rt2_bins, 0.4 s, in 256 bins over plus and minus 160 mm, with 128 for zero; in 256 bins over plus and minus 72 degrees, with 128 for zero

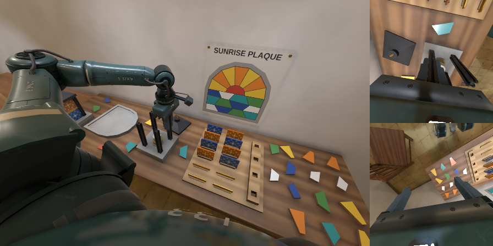R 373 -303 393, 0 0 -100, 0 100 0, 110. L 382 374 117, 0 0 -100, -98 -22 0, 16. Base. Head 39 42. Camera 94 52 519, 57 46 -68, 63 -78 0

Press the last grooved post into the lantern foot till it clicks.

0 128 128 128 128 128 128 0 128 128 120 128 128 128 255 128 128 128 128 128
